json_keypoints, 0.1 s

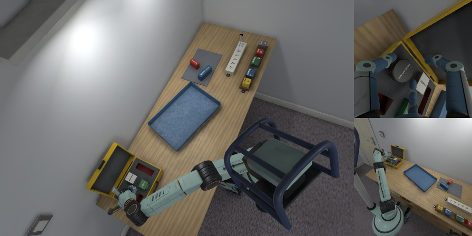R 586 500 966, 74 -11 -66, 21 -90 38, 73, tips 0 -48 147, 32 18 145, -42 24 147. Base. Camera 123 391 2085, 30 -33 -90, -89 -44 -14
{"arm": {"points": [496.8, 513.0, 1045.4, 575.7, 541.6, 947.8, 595.5, 458.1, 983.6], "thumb": [0.0, -48.3, 147.2], "index": [31.6, 18.4, 145.1], "middle": [-42.0, 24.3, 146.8]}, "base": [0.0, 0.0, 0.000]}

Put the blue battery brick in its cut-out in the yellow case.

{"arm": {"points": [493.7, 513.3, 1062.4, 571.9, 544.9, 963.6, 593.0, 455.5, 1001.8], "thumb": [0.0, -47.9, 146.2], "index": [40.5, 23.4, 145.9], "middle": [-41.0, 24.3, 146.8]}, "base": [-0.2, 0.0, 0.000]}
